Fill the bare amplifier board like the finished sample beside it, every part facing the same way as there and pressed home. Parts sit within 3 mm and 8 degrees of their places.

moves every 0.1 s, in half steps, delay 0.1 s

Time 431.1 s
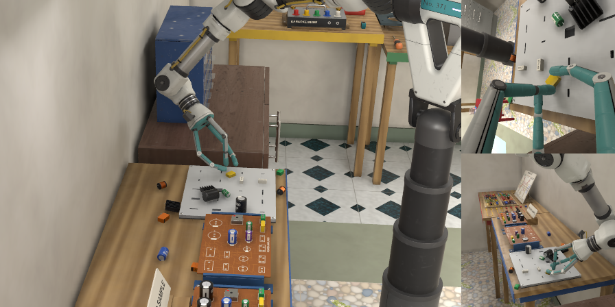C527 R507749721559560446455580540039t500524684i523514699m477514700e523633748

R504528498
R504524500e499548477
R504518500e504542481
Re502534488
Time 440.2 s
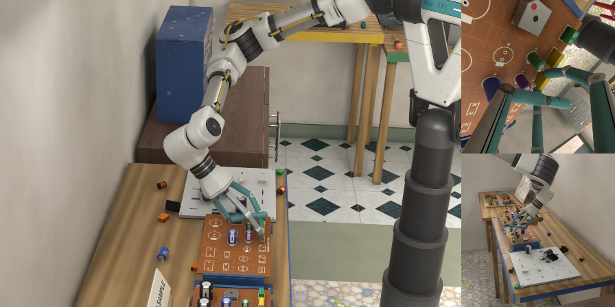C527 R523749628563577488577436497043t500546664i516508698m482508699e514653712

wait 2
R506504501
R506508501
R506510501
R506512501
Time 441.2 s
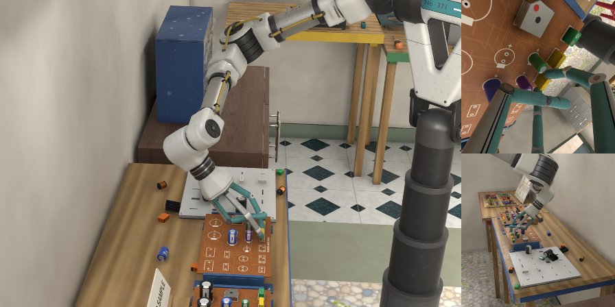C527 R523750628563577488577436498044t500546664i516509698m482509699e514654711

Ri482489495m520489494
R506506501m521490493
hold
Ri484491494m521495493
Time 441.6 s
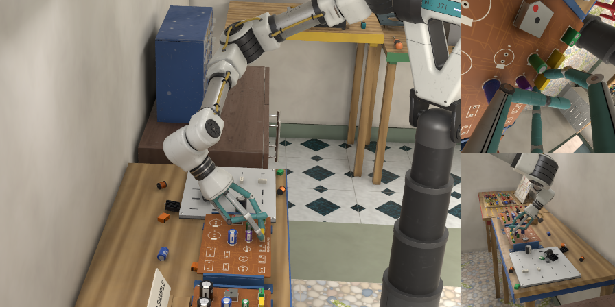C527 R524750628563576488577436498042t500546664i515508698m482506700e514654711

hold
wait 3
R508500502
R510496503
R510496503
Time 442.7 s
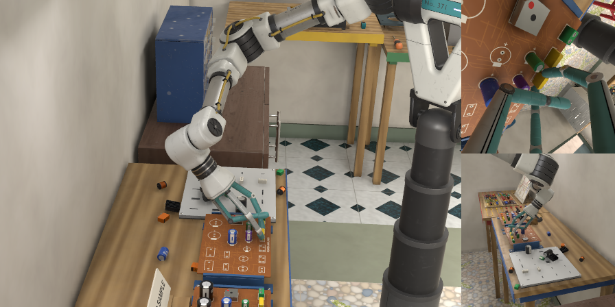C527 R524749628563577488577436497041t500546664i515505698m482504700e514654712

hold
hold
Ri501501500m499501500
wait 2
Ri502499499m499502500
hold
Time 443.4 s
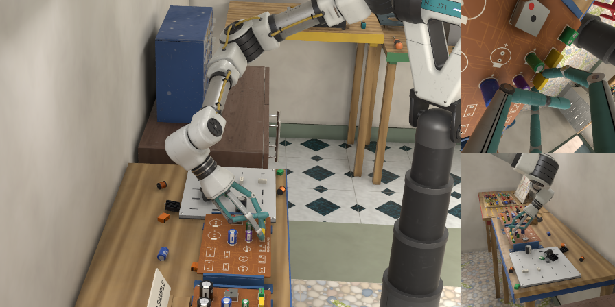C527 R524749628563577488577436497043t500546664i515506697m479505700e514654712

Ri503499500
Ri504500501m499502500
Rm500501500
Rm500500499
Rm500499500
Rm500499500
hold
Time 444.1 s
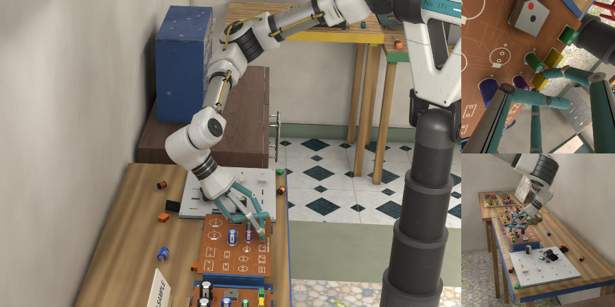C527 R524749628563577488577436497044t500546664i515506696m478507700e514654712

hold
R503484499
R503472499
R502472501
Ri503503501m500501500
Ri502504501m500503500
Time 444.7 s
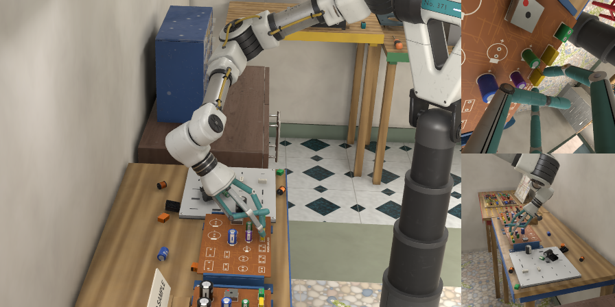C527 R525746628563577488577436497046t500546664i518506697m478507700e514653713

Ri502504501
Ri501503501m500503500
Rm501503500
Ri498501501m502502501
hold
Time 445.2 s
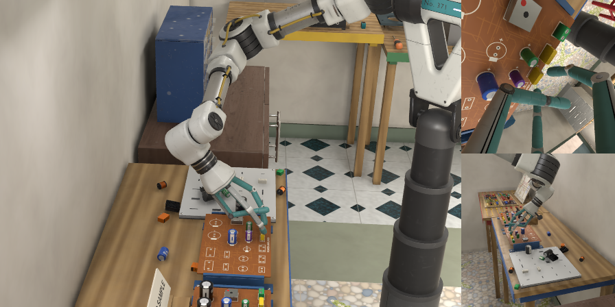C527 R524746628563577488577436497049t500546664i521511699m479511700e514652714

hold
Ri499499501m502499500
Rm502499500
Rm502499500
Ri499499500m503499500
Rm503499500
Ri499499500m503498500
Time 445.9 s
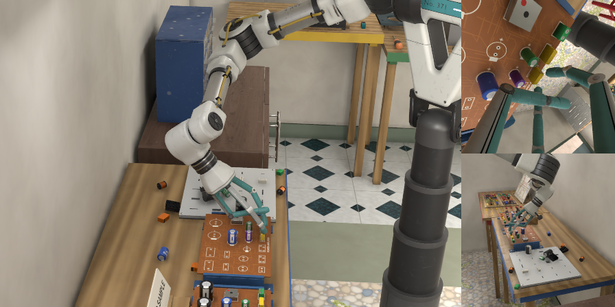C527 R524746628563577488577436497045t500546664i518510700m482510701e514652714

Ri499500500m503498499
Ri499500500m503498499
Ri499500500m503498499
hold
Ri499499500m502499500
Ri493496500m503498500
R504494498
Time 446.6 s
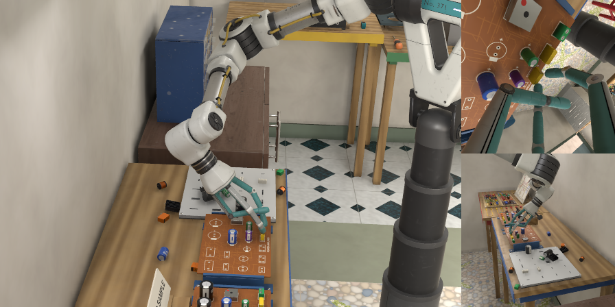C527 R524746628563577488577436497040t500546664i516509700m488507700e514652714

R505492496
R505496496
R504502498
R501506498i498499499
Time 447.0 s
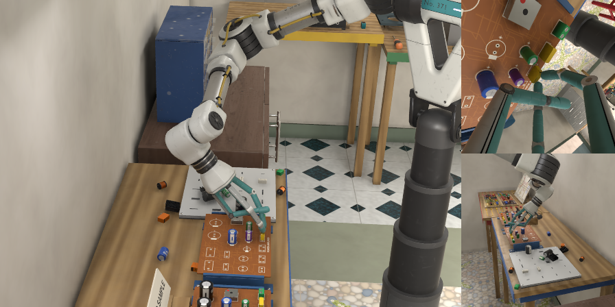C527 R525745628563577488577436497033t500546664i510506700m490505700e514652713

R500510500i497497498
R500512500i495495497
R500516500i493493496m500497499
Ri491489496m501494499
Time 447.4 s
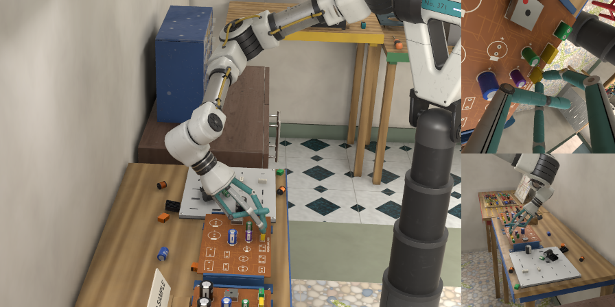C527 R524746628563576488577436498036t500546664i512509700m490508700e514653713

R500512500i489485496m502491498
Ri489481496m503488498
Ri491480496m505486498
Ri491478496m506484497
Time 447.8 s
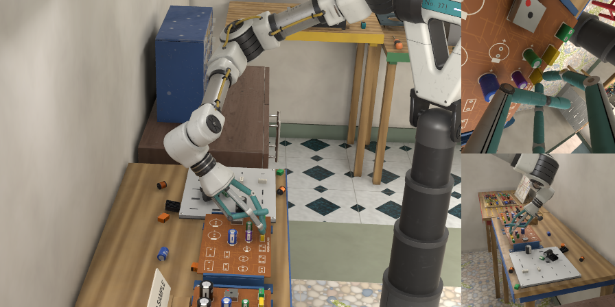C527 R524747628564576488576436498036t500546664i510508700m489508700e514653712

hold
R501504498
R504490498
R504484498
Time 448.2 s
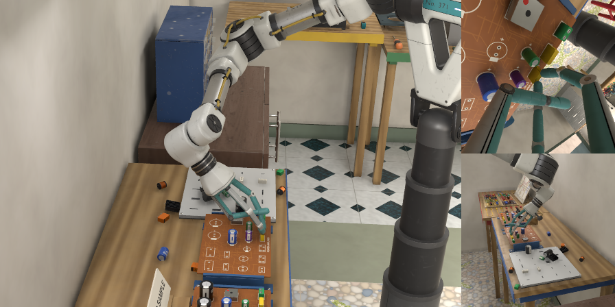C527 R525746628564576488576435498033t500546664i513503701m491504699e514653712

hold
Ri494513497m497515502
Ri497519497m492526504
Ri500521497m494518503
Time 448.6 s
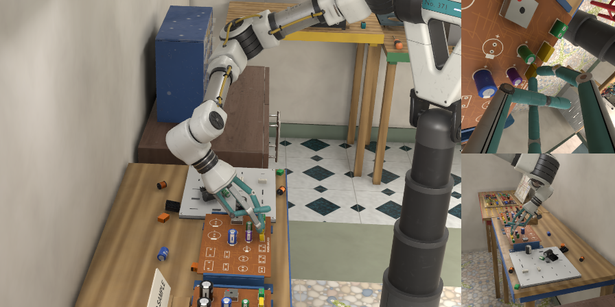C527 R525745628563576489577436497030t500546664i512498701m494497698e514652713

Ri502505500m499499500
Ri501494501m502491499
Ri499490502m502492499
hold
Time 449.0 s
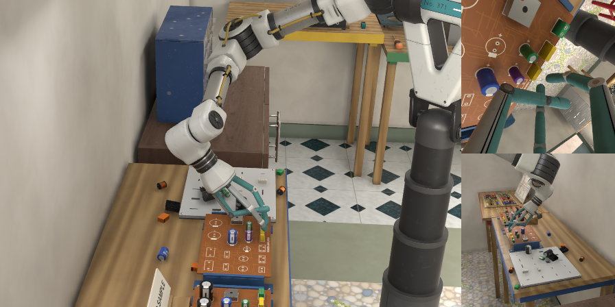C527 R525745627563577488577436498038t500546664i510513698m489509700e514652713

Ri499496500m501498500
R504496500
Ri500499500
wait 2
Ri513508500m487508500
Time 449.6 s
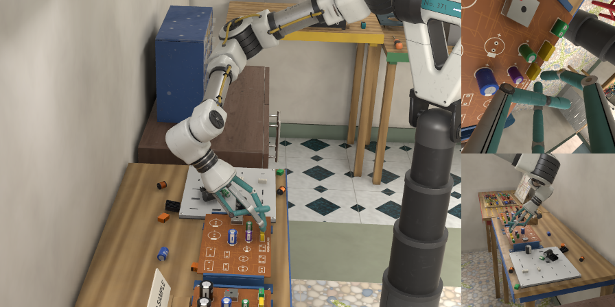C527 R525744628563577488577436497032t500546664i509506700m491505700e514652714

hold
Ri511506500m489506500
hold
hold
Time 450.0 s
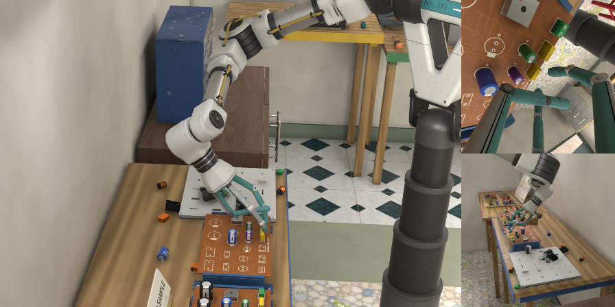C527 R525744628563577488577436497051t500546664i522513700m478513700e514652714

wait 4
R504488509510506503500
R507480520521514507500
R509476542534524513500
R513478562545532518500
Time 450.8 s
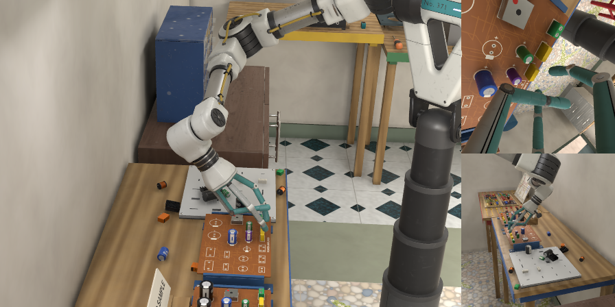C527 R525743629562578490578438492052t500546664i523513700m477513700e513651715

R515480587554538522500
R517484604559542526500
R516488615558546528500
R516492622556546532500
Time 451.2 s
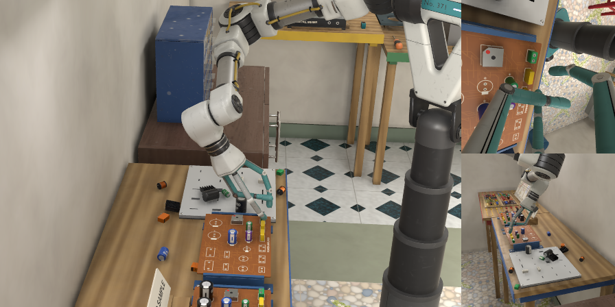C527 R526741643551586503579454459052t500546664i523513700m477513700e513645723

R517498624553546532500
R519500625550546533500
R519504625547546536500
R517506624546546537500
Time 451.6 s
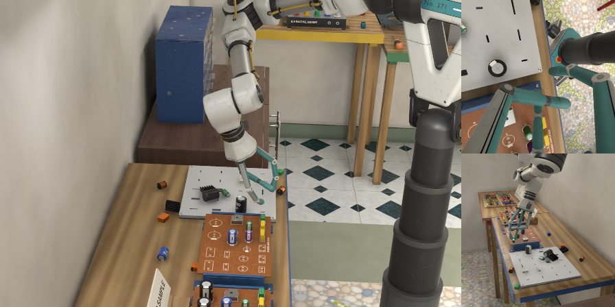C527 R528741665537591519569486429053t500546664i523513700m477513700e516639735

R519510625544546541500
R518514623542546544500
R517518620541548549500
R518522614540548550500
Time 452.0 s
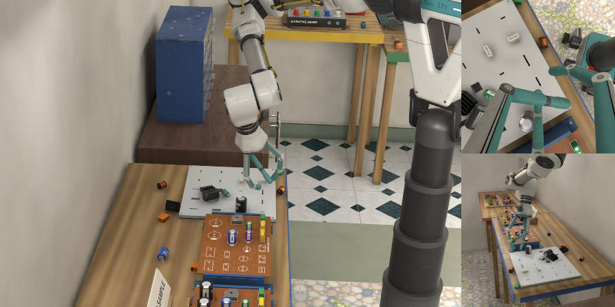C527 R529743688523591534546521414053t500546664i523513700m477513700e520634744

R516524598534544549500
R514524581530540545500
R510522559524532539500
R511520538517524530500
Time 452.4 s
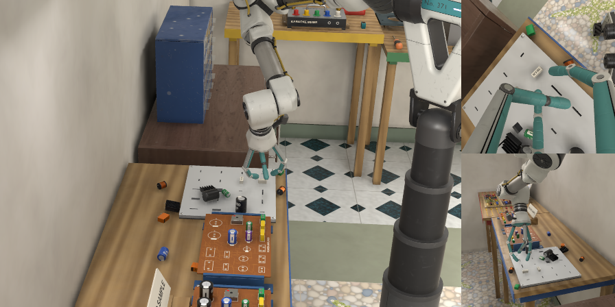C527 R530747706509587549513548413053t500546664i523513700m477513700e523635748

R507514520511514520500
hold
hold
hold
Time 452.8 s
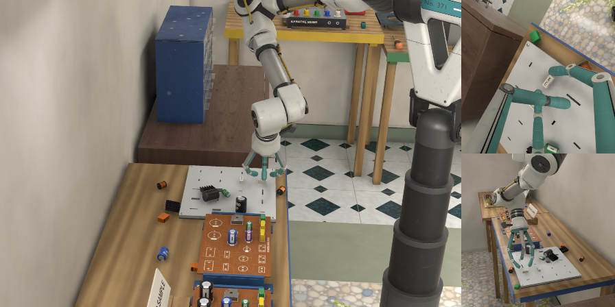C527 R531749712502583556496556417053t500546664i523513700m477513700e524638747

hold
R500478496
R496458486
R486440467e489476496
R479436447
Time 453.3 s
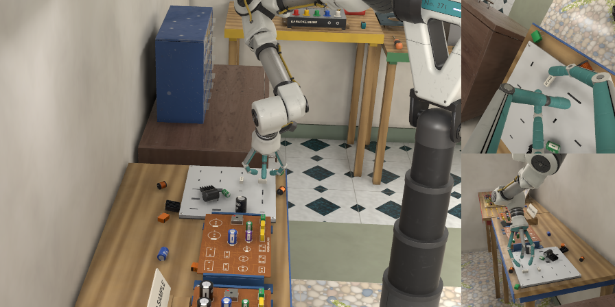C527 R531747711502583556496556417053t500546664i523513700m477513700e524637748

R470444430
R468458422
R470476430
R476488441
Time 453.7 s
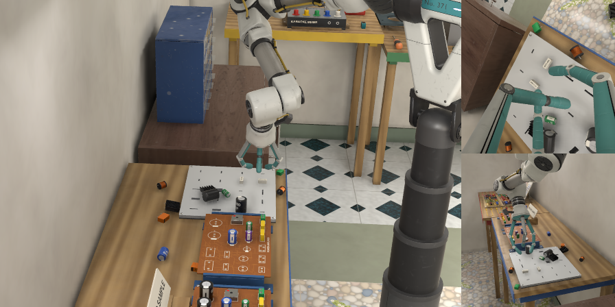C527 R526738701502583556496556417053t500546664i523513700m477513700e520637743

R487494463
hold
hold
hold
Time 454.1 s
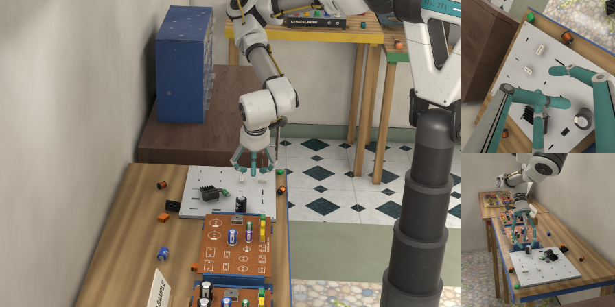C527 R522736693502583556496556417053t500546664i523513700m477513700e518640737

R504480498
R504458493
R506430485
R507412476
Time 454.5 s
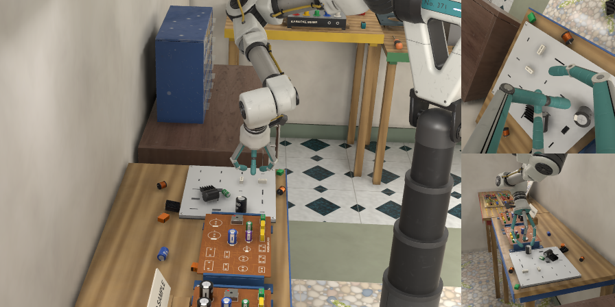C527 R522734693502583556496556417053t500546664i523513700m477513700e518640737

R507408463
R507416456
R511438451e479490468
R516460456e479488465
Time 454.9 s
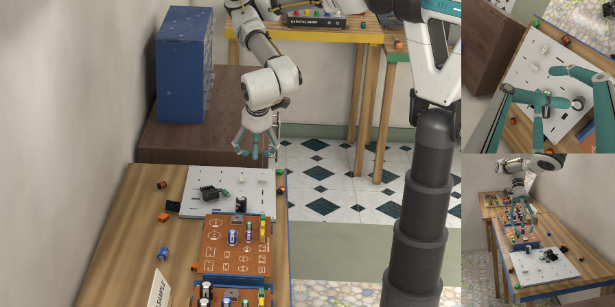C527 R523719688502583555496555417053t500546664i523513700m477513700e516637736

R514478471e484488475
hold
R505496496
hold
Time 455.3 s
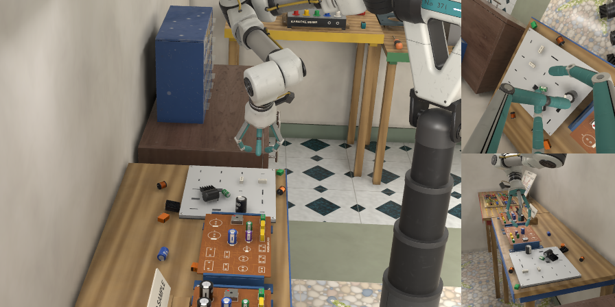C527 R525714682502583556496556417053t500546664i523513700m477513700e513635730

hold
hold
R502488505496512502500
R498480512491526504500
R492476526484544507500
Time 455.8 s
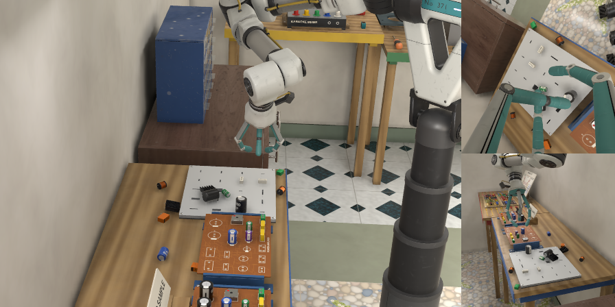C527 R525714682503583555495555417053t500546664i523513700m477513700e513635731

R486482538482560508500
R483494555482576508500
R480508567483586506500
R478526575485592503500
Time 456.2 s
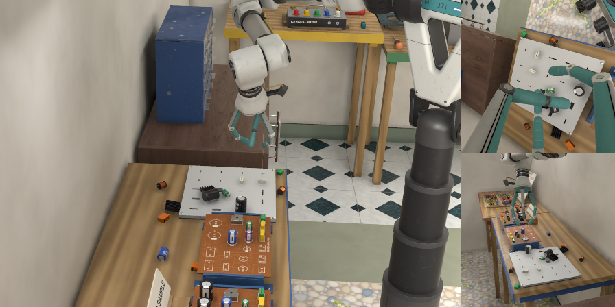C527 R523712687515588544466547418053t500546664i523513700m477513700e518626744

R476544578489594499500
R475564576494592494500
R476580574497588489500
R478596568502584485500
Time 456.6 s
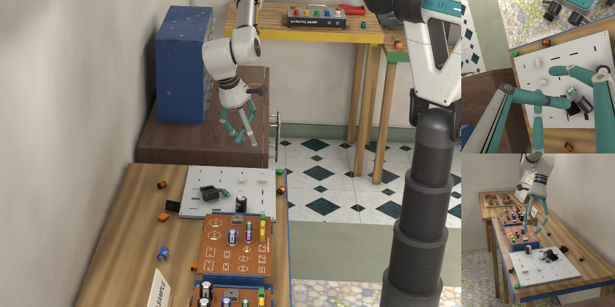C527 R520719698535591524428542445053t500546664i523513700m477513700e527614758

R479606562505578482500
R486606549507568483500
R490600538509556484500
R495582525507542488500
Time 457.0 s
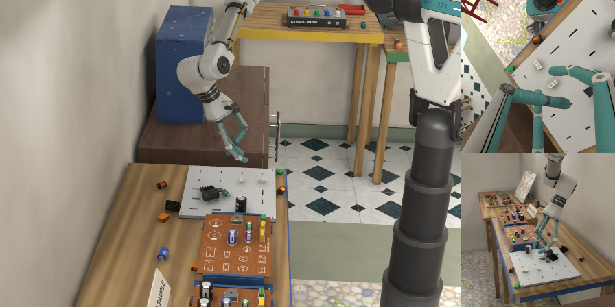C527 R518736708551586506416552484053t500546664i523513700m477513700e528616758

R497564517505530491500
R500538509
R502518504
R504504500502502501500
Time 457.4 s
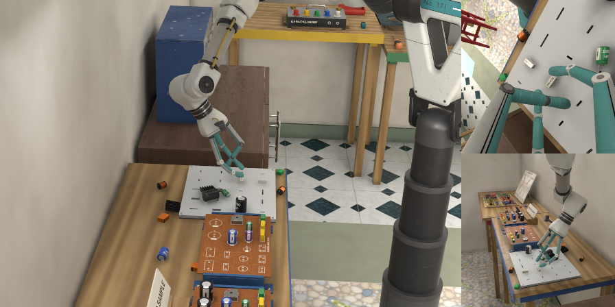C527 R517749711557582497418557503053t500546664i523513700m477513700e525622754

hold
hold
hold
hold
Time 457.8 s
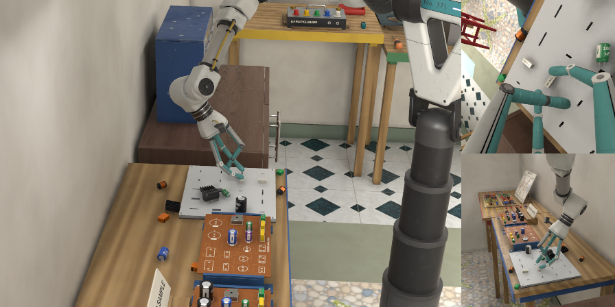C527 R517750711557582497418557504053t500546664i523513700m477513700e525623754

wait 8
R501508498
R501520498
R503528499
R503526499
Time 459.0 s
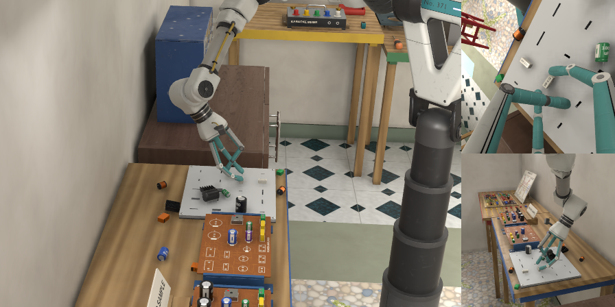C527 R517752711557582497418557504053t500546664i523513700m477513700e525624753

R503518499
R503510499
hold
hold
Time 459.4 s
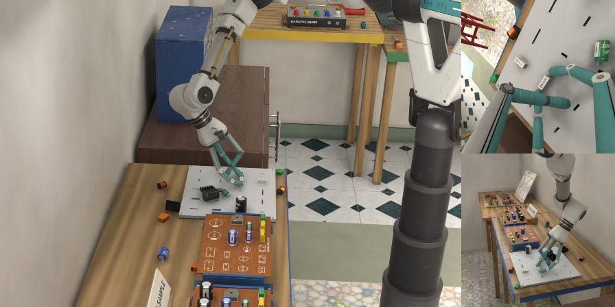C527 R517755711557582497418557504052t500546664i523513700m477513700e524626752

Ri501501500m499501499
Ri501502500m499502499
hold
Ri502503500m500501500
Ri502504500m500500501
hold
R503496499m500499501
Ri501503501
Ri500502502
Ri499500502
Ri499499502
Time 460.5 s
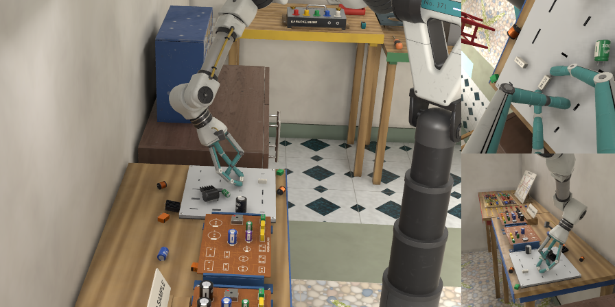C527 R517755711557582497418557504054t500546664i524514699m477513700e524626752

Ri499499501
Ri500499499
Ri501500498
R504496500i502501497
Ri501501499
hold
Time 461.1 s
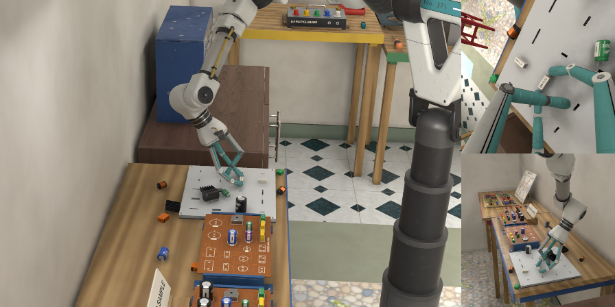C527 R517755711557582497418557504053t500546664i523513699m477513700e524626752

Ri500500501
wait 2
Ri489494499m514492497
Ri484491495m516491495
Ri484491495m516491495
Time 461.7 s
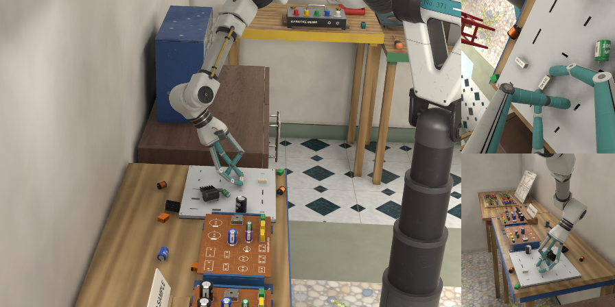C527 R517755711557582497418557504050t500546664i521512699m480511699e524626752

Ri484493494m516493494
Ri482495494m517495494
R503496499i482497494m517497494
Rm516498495
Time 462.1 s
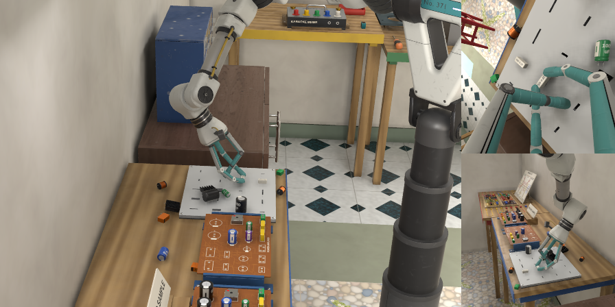C527 R517755711557582497418557504041t500546664i517506697m485504697e524626752

Rm516499495
hold
hold
R503486499
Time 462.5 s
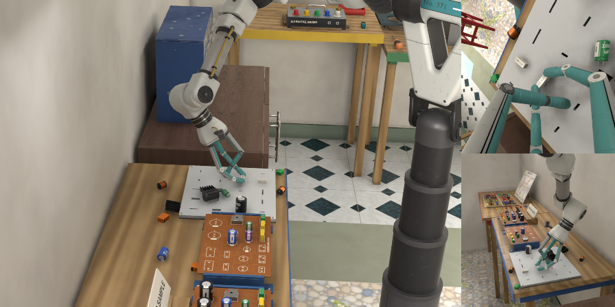C527 R517755711557582497418557504040t500546664i517506697m485504697e524626752

R503476499
R503464499
R503458499
R502460501
